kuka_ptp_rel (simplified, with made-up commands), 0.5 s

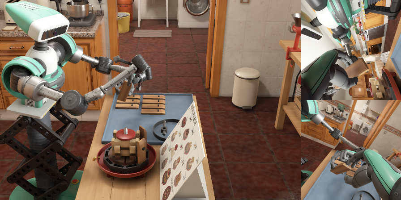R joints 84 21 -42 66 111 -101 -40, 508 -38 294, -32 22 -92, -8 96 25, 30, tips 15 24 124, 24 69 125, 6 69 125, -10 40 66, -21 39 60. L joints 57 34 -47 82 143 -88 -148, 463 17 197, 10 -97 -24, 94 17 -30, 39, tips 15 -19 124, 24 -74 126, 6 -73 125, -10 -43 56, -22 -42 51. Torso joints 226. Base. Camera 900 -1619 1030, -16 87 -46, 98 18 0

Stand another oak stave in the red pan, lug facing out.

R: PTP_REL {A1 -0.84, A2 -0.09, A3 -0.15, A4 1.42, A5 -0.04, A6 0.80, A7 0.69}
R: GRIP(30.1)
L: PTP_REL {A1 -0.91, A2 -4.14, A3 3.13, A4 -2.28, A5 -2.75, A6 -1.91, A7 0.71}
L: GRIP(23.6)
